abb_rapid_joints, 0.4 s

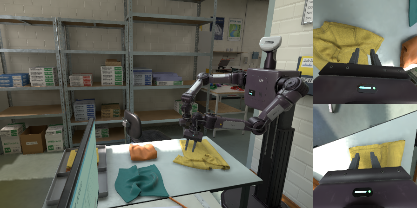R joints 88 37 -115 79 -67 7 56, 517 -236 69, -7 1 -100, -97 22 7, 33. L joints 34 -9 -10 64 -15 -90 -88, 630 56 92, 15 -7 -99, 89 -43 16, 33. Torso joints 743. Base. Camera 1134 1093 662, -26 -94 -24, -97 26 2
T_ROB_R: MoveAbsJ [88.2,36.7,-114.7,79.0,-66.6,6.5,56.2], vmax, fine, tool0;
T_ROB_R: g_MoveTo 32.5;
T_ROB_L: MoveAbsJ [34.4,-9.5,-9.8,64.1,-15.2,-90.1,-87.6], vmax, fine, tool0;
T_ROB_L: g_MoveTo 32.8;
Set_torso [742.5];
Set_base [0.0,0.0,0.0];

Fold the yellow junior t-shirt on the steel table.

T_ROB_R: MoveAbsJ [87.5,34.3,-114.7,73.2,-64.4,5.2,54.0], vmax, fine, tool0;
T_ROB_L: MoveAbsJ [36.4,-9.6,-9.4,60.5,-16.7,-87.8,-89.7], vmax, fine, tool0;
